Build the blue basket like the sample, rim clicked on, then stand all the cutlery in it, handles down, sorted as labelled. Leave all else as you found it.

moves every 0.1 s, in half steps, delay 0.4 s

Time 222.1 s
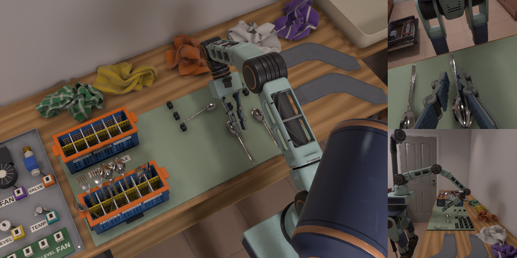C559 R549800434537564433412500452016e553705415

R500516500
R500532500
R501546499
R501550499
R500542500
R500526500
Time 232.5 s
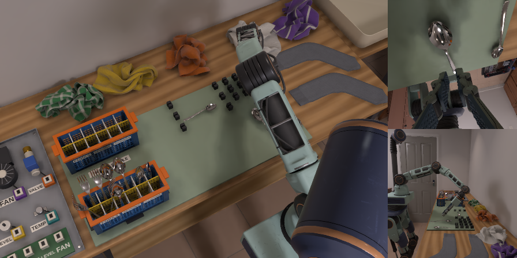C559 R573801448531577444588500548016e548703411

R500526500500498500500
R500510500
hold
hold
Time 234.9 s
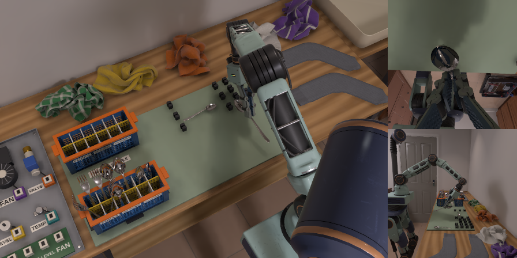C559 R550785438516587453568525569005e547679397

R399452439507466544500
R399454436507464544500
R397456429508464542500
R401458425509464543500
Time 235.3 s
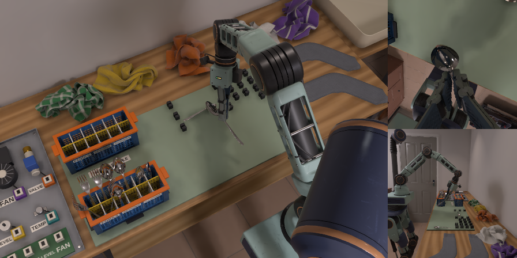C559 R527773426498591459536539585005e551664384

R405462420509464543500
R406466416511464542500
R407472412512464540500
R413478408514464542500
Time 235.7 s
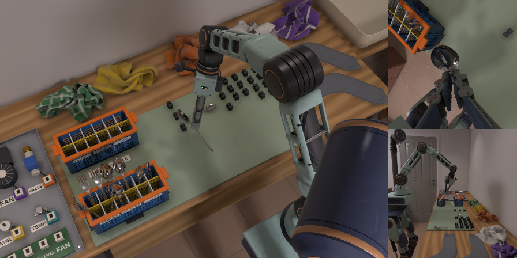C559 R505764411481591462498538592005e556655373

R415482403514464542500
R425486406513466539500
R432490414513470536500
R442498429510476528500
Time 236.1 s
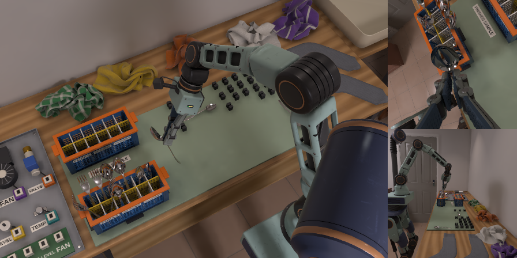C559 R484758391463585463462523590005e560650364

R452510446505486515500
R464518465502494507500
R476514481
R488508489
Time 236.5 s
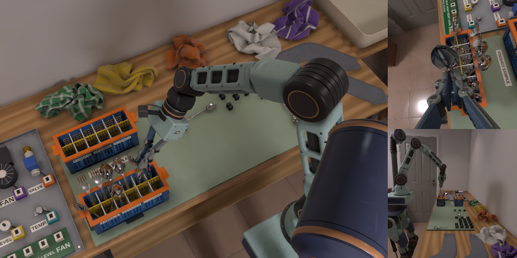C559 R469755372451578461439501579005e561648359

R496504496
hold
hold
hold
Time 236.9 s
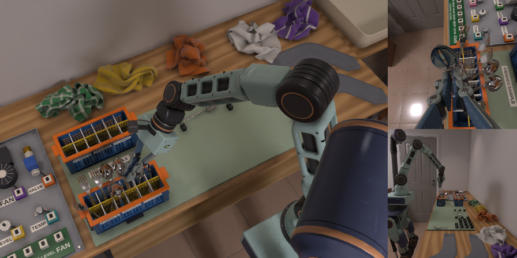C559 R464758367450577461437499578005e558650360

R500514500
R501534501
R501558501
R503574503
R503582503
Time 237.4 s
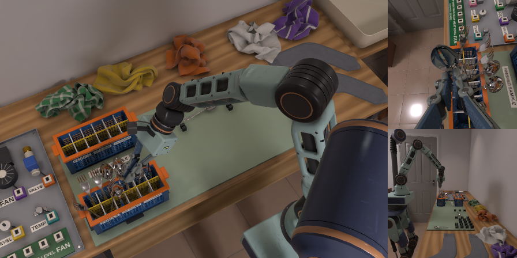C559 R463759367450577461437499578005e557650361

R504578501
R503566500
R501550501
R503534500500500500500
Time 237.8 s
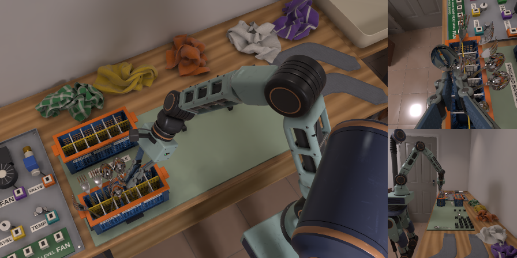C559 R464772367450577460437499578005e551656369

R503522500
hold
hold
hold
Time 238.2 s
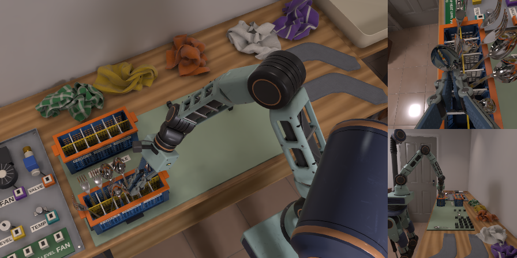C559 R464786367450577460437499578005e546661376

R500500500500500500500
hold
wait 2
R500500500500500500510
hold
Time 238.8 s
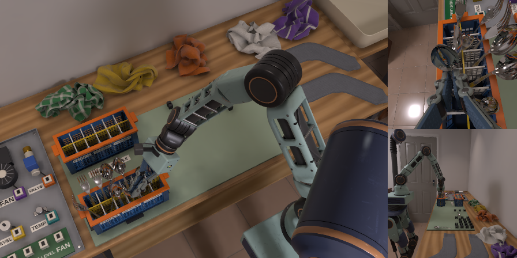C559 R464787367449576460437499578005e546662377

hold
hold
hold
R506492505
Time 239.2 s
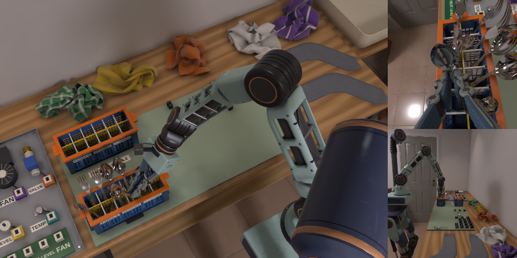C559 R464787367449576460437499578017e546662377

R515480513
R528462525
R537450536
R547460561499502501500
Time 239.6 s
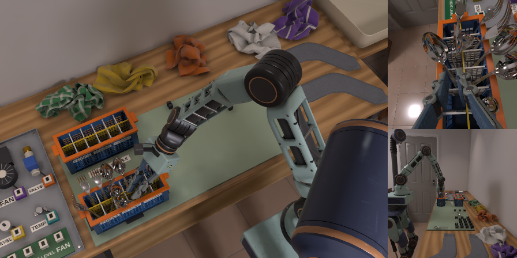C559 R465787368449576460437499578016e547662376

R553480585497504503500
R558496606496504504500
R561504614495506506500
R563508616495506506500
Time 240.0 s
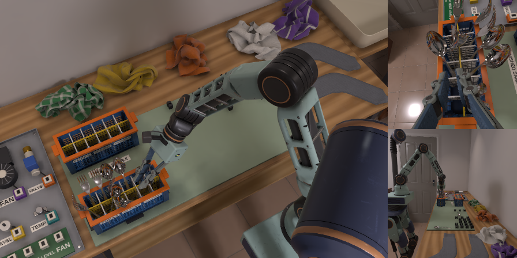C559 R473778376449576461438498578016e554656373

R563512616496506504500
R561520614496506504500
R560524613496506504500
R560528613497506506500
